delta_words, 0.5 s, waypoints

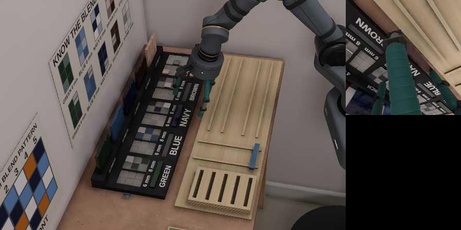R -6 1242 1337, -23 97 7, 94 24 -25, 117. Base. Camera 1309, -4 70 71, 100 6 0

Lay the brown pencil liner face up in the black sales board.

R left 52 down 8 away 98 tipaway 0 close 3 B500500500
